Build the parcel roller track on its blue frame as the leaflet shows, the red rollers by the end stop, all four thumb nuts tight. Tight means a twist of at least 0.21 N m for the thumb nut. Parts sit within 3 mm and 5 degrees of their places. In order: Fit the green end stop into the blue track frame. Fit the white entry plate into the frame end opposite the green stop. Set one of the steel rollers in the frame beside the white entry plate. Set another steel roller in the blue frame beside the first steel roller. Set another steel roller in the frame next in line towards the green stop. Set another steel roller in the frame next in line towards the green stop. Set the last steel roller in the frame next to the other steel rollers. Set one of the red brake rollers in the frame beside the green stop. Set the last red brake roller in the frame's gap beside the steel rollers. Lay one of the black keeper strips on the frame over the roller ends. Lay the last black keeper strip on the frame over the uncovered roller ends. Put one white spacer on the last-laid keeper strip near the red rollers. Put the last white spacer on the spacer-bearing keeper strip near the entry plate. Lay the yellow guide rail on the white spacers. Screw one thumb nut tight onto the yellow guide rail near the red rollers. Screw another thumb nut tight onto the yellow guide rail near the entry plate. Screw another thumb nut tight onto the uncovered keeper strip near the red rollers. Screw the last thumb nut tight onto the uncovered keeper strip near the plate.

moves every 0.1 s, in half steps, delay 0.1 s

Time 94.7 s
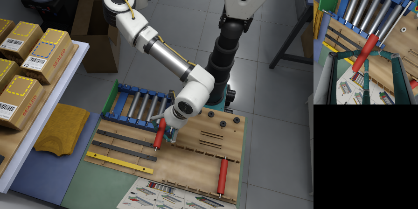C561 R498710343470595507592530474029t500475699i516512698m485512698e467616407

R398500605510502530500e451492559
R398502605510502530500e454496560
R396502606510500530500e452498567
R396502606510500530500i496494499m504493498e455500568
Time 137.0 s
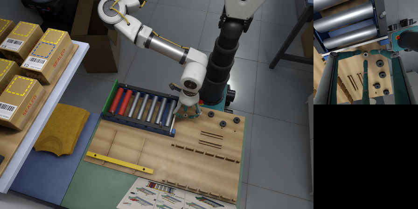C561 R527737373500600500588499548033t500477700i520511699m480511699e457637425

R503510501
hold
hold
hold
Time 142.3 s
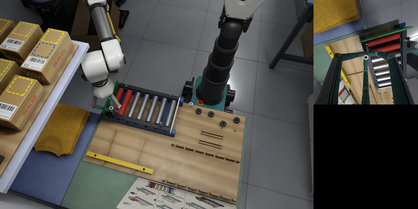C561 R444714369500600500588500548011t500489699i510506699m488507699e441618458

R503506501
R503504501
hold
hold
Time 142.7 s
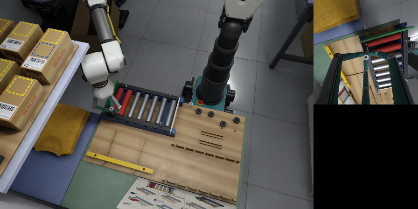C561 R444715369500600500588500548011t500489699i510506699m488507699e441618458

hold
R503504503
R503514501e501500497
R503526501e501500493
R503534501e502506490
R503540501
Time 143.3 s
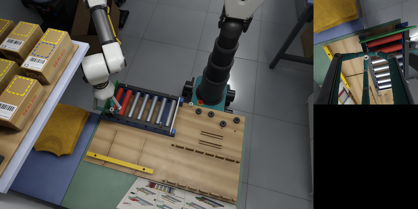C561 R444718369500600500588500548011t500489699i510506699m488507699e441618457

R503542503
R503532501499500503500
R503520503t499511496m519491492
R503508501
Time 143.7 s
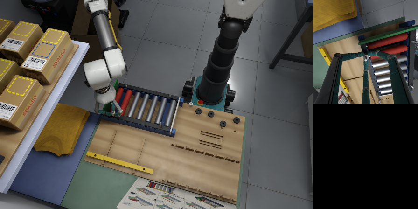C561 R445725369500600500588500548011t500489699i510506699m488507699e442620456

hold
hold
hold
hold
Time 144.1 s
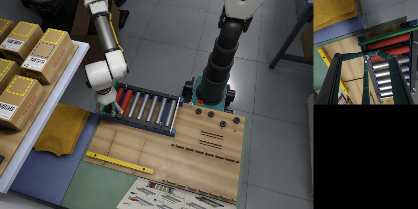C561 R444726369499600500588501548011t500490699i510506699m488508699e442621456

Rt500505498i492496497m509495496
R501496502500502500500t500499500i500500501m500500501
Ri501500500m499500500
R503494501t500499500i501501500m499501500
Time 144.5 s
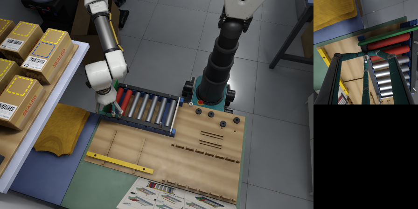C561 R444726369499600500588501547014t500488699i511507700m487508700e442621456

R503482501t500498500i502501499m499501499
R503466501t500497500m498501500
R503446501t500490500i507504500m493504500
R505434502i507504500m494503500
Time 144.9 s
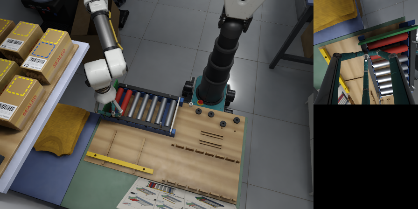C561 R444723369499600500588501547019t500486699i513508699m485509699e441620456

R510440504m496502500
R519456505500498500500i503501500
R543474510500494500500
R569488515502490499500
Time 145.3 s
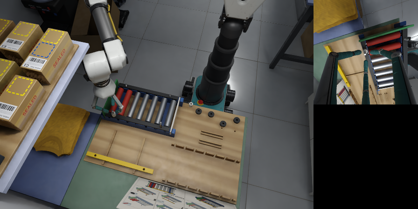C561 R446714369499600499588501548033t500477699i520512699m480512699e441618458

R600498522502484499500t500499500
R624506527500480500500e500502500
R638512530500478500500e501504493
R643516532499476498500e504508483
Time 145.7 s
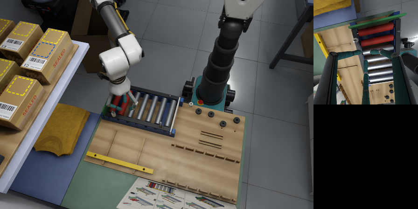C561 R462714373499600500583501555034t500477699i520512699m480512699e441618459

R646520533501476497500e505514476
R646522533501476497500e508516466
R647520532500476500500
R646520533500478500500
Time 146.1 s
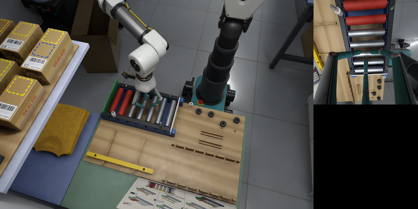C561 R486718378500600500575500566034t500476699i520512699m480512699e442620455

R646522533500478500500
R645522531501476497500
R645522531501476497500
R642522530501476497500
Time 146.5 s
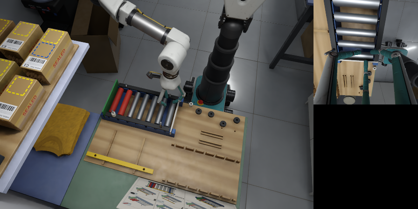C561 R510722383500600500565500576034t500476699i520512699m480512699e445625444

R629524529500480500500
R609528524500482500500e542536433
R579542519500488500500
R551552514499492498500
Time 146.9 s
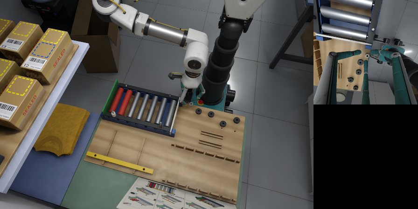C561 R530727387499600500556500583034t500476699i520512699m480512699e452632431

R527544508
hold
hold
hold
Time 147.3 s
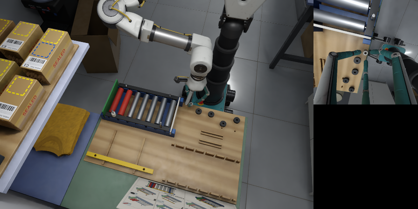C561 R535733389500600500554500584034t500476699i520512699m480512699e456637427

hold
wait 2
R501512502
R501528502
R501536502
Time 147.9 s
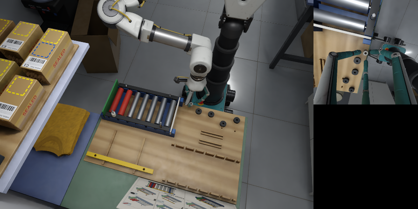C561 R535734389500600500554500584034t500476699i520512699m480512699e456637427

R501532502
R501520502
R501510502
hold
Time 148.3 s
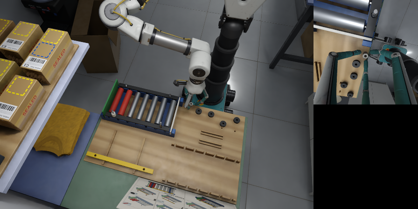C561 R535739389500600500554500584034t500476699i520512699m480512699e457640427

hold
hold
Rt500501500i498499500m502499500
Rt500507500i494496500m506496500
Rt500510500i490495500m509494500
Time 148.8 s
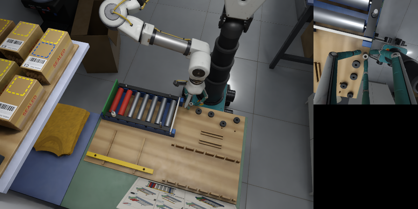C561 R535740389500600500554500584032t500477699i519511699m481512699e457640428

Rt500510500i492495500m508495500
Rt500503500i495497499m505497499
Rt500507498i490494496m511494496
Rt500512495i484491493m517490493
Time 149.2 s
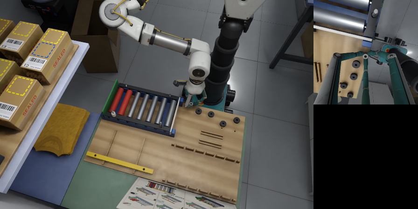C561 R535740389500600500554500584015t500486699i512506699m488507699e457640428

Rm516491493
R503496501
R503484501m515490493
R502468499t500510497
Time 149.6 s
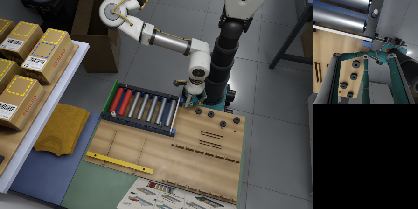C561 R535740389500600500554500584012t500488698i511506698m489507699e457640428

R495446493i485493494
R488432486
R471430467
R453434448
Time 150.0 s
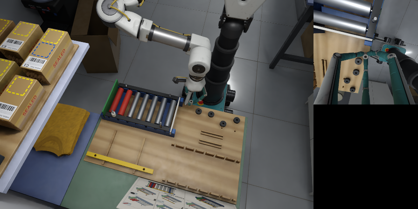C561 R533731387500600500554500584012t500488698i510505698m489507699e455637428

R433440426
R418442411e481442512
R408444402
R404444399i485495494m515489493
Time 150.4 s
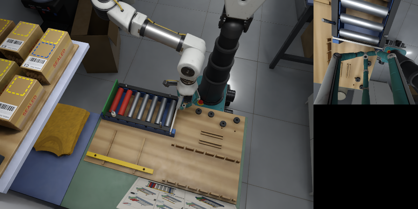C561 R522722375500600500554500584012t500488698i510505698m489507699e452628429

R411450405
R419456414
R438468433
R457482453
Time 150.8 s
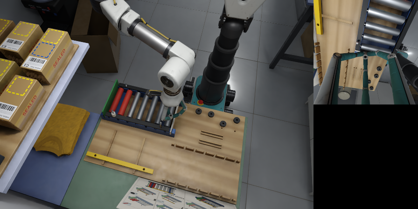C561 R507714359501600500554499584012t500488698i509506698m488506699e451621429

R476492473
R491498489499500503500
Ri487495496m517490493
hold
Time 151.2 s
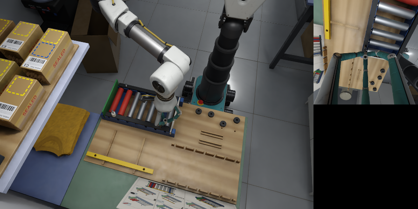C561 R502713354500600500554500584012t500488698i509506698m488506699e452620428

hold
hold
hold
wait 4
R496498502499500498500
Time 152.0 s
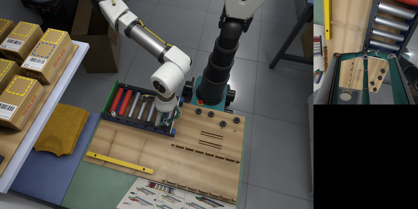C561 R502713354500600500554500584012t500488698i510506698m488506699e452620428

R488498503500500496500
R481496501502500495500
R479496502
R484496502501500497500
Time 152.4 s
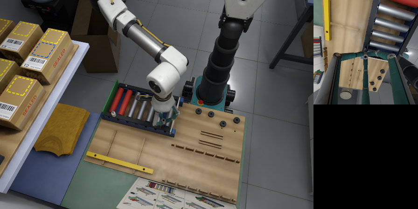C561 R500713354502600501554498584012t500488698i510506698m488506699e451620429

R488498503501500497500i486495495m518490493
R494500502
hold
R502502499
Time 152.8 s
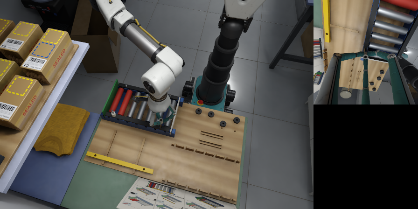C561 R498713354503600501554497584012t500488698i509506698m488507699e450620431

R503504501
R503508501
R503508501
R503506501
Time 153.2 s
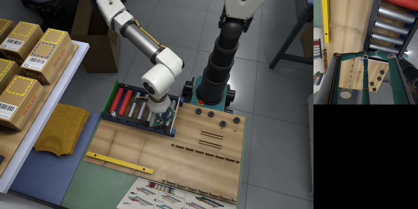C561 R498714354504600501554497584012t500488698i509506698m488507699e450621431

hold
hold
hold
R503504503
R503514503e500500500
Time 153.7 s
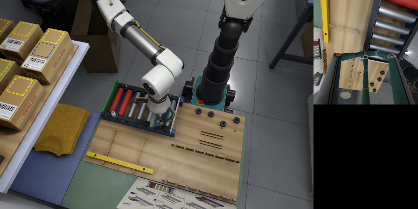C561 R498715354503600501554497584012t500488698i509506698m488507699e451621431

R503526501
R503536501
R503540501
R501542502t499509497m519490492
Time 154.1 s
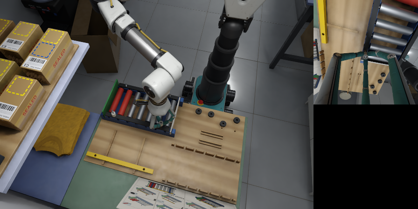C561 R498720354504600502554497584012t500488698i510506698m488507699e451622430

R503532501
R503522503
hold
R503502501
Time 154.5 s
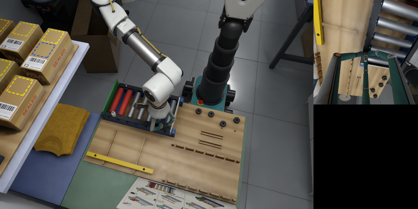C561 R498725354504600502554497584012t500488698i510506698m488507699e452625429

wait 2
Rt500504499i493498498m509495497
Rt500499500i499500500m500500501
R503498501500502500500i501500500m499500500
R503496501t500498500i501501500m499501500
R503484501t500498500i502501500m498501499
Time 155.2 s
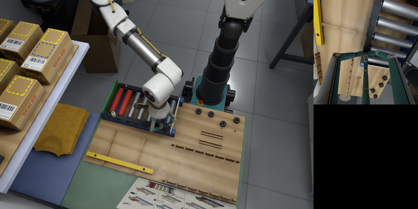C561 R498726354504600501554497584015t500486698i511506699m487508700e452625429

R503468501t500497500i502502500
R503448501t500491500i509505500m493504500
R501438502t500491501m493504501
R494446496500498500500i507504500
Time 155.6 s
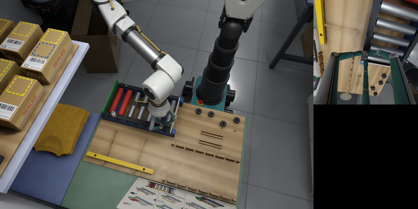C561 R498720354504600501555497584027t500480698i517510699m483510699e451624430

R481464486500496500500m497502500
R462482470501492502500i502501501
R442496453501488502500e508494484
R422510437499484503500t500499500e515498472
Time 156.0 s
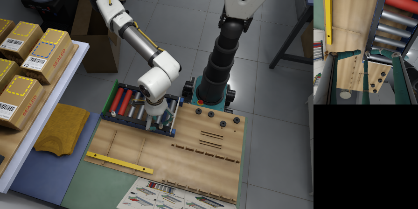C561 R494715351503600501552497585037t500476699i522513699m478513699e451621430

R409522425499480503500
R399532418497478503500
R394538416497478503500
R394540416497478503500
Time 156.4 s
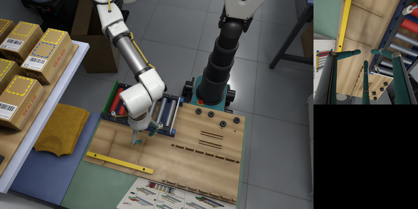C561 R478719338503600502542497591038t500475699i522513700m478513699e454621424

R397540417497478503500
R409540425497480503500
R422542437495484504500
R443542456495488504500
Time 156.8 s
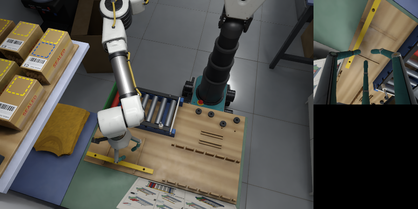C561 R461726324502600501531498595038t500475699i522513700m478513699e463627414

R463542472497492503500
R481528486
hold
hold
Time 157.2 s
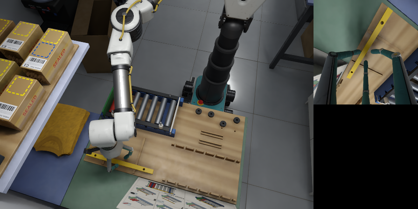C561 R454733319501600500526499596038t500475699i522513700m478513699e471632406

hold
hold
hold
hold
R502512504
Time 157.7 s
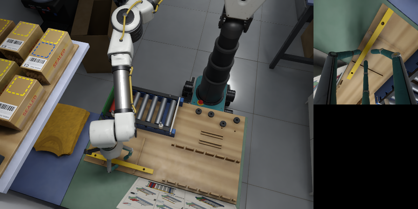C561 R454733319500600500526500596038t500475699i522513700m478513699e472632406

R502526504
R502534504501502502500
R502530504e525518483
R503518503
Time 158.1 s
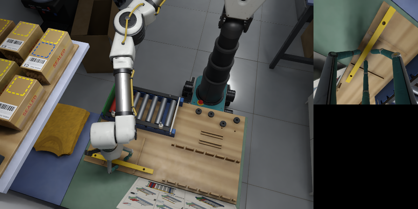C561 R454738319500600500527500596038t500475699i522513700m478513699e474635405

R503506503498500501500
hold
hold
R502496504
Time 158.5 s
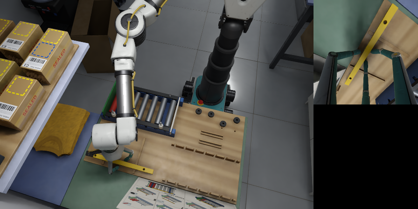C561 R454740319500600500527500596038t500475699i522513700m478513699e475635404

hold
Rt500504500i495497500m504497500
hold
Rt500504500i495497499
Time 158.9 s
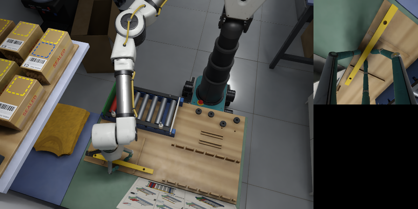C561 R453740319500600500527500596033t500477699i520512700m480512699e474635404

Rt500504500i496497499m504498500
Rt500504500i497498500m504498500
Rt500501500i499500500m501500500
Rt500504499i495497498m505497498
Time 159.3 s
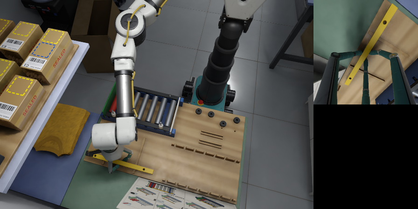C561 R453740319500600500527500596025t500480700i516510700m484510700e474635404

Rt500505498i493495497m506496497
R503490503t500507498i493495498m507495498
R503478503m504496499
R506462508i497496499
R509452518i498496499m502496499
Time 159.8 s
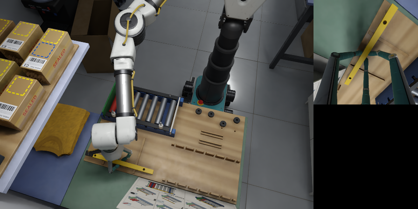C561 R453738319500600500527500596019t500481699i511508698m488508698e474635405

R517448536
R526448558
R536450582i499495499m501495499e420460585
R546452602e421460596
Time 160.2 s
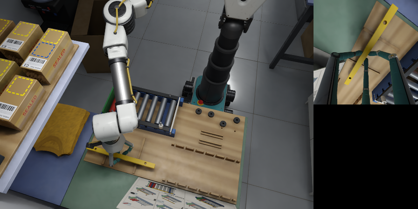C561 R456731325499600499527501596019t500481699i511508698m488508698e465630412

R551452613e426460600
R553454619
R552452610
R546452600
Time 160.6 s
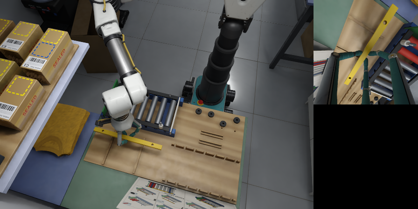C561 R464723343499600499527501596019t500481699i512508698m488508698e452623429

R539452579i500494499
R528456558
R519464535
Ri496497498m504497498
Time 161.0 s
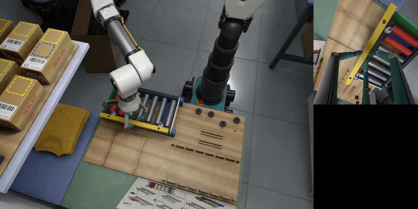C561 R469716356499600499527501596019t500481699i512507698m488508698e446619441

hold
hold
Rm502496499
hold
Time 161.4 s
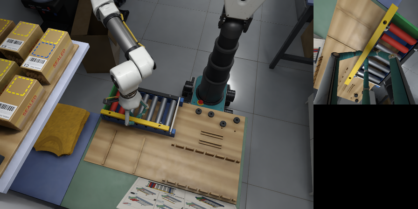C561 R470714357500600500527500596018t500481699i511508698m489508698e445619443

hold
hold
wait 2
R505496511
R506496519497498499500
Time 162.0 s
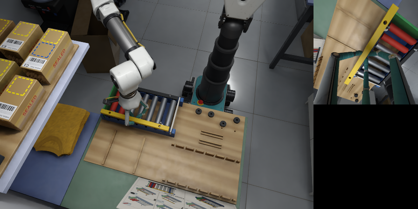C561 R470714357500600500527500596018t500481699i511508698m489508698e445619443

R507496527
R508496529497498497500m503497499
R508498525
R506498519
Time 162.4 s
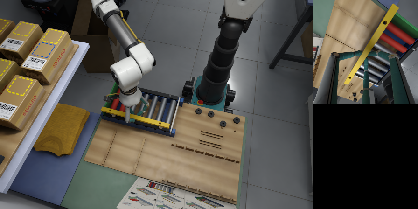C561 R471714361501600498526501597018t500481699i511508698m489508698e444619447

R505498511
R505500507
R503504503
R503508501
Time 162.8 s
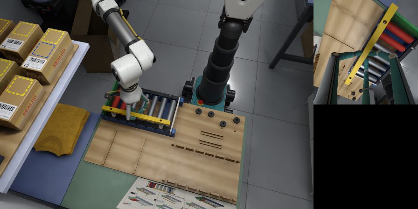C561 R471714363501600498526502597018t500481699i511508698m489508698e443619449

R503508501
R503508501
hold
hold
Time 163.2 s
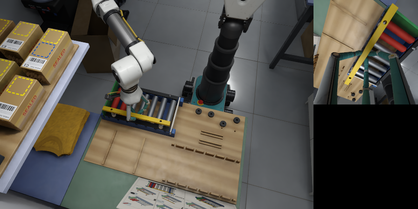C561 R471716363501600498526501597018t500481699i511508698m490508698e443619449

hold
hold
R503504501
R503514501
R503522501
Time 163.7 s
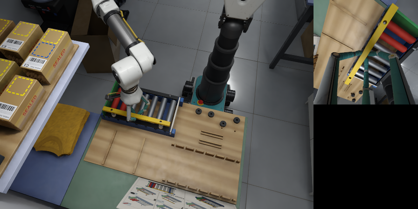C561 R471717363501600498526501597017t500481699i511508698m490508698e443620449

R503524501
R503520503e501502497
R503514503498500501500
R503508501
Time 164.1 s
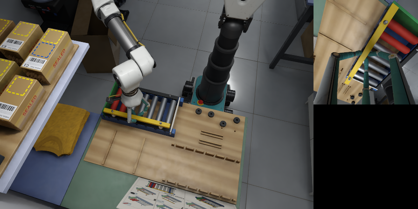C561 R471721363501600498526501597017t500481699i510508698m490508698e444621448

hold
R501498502
hold
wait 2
Rt500504499i498497500m501497500
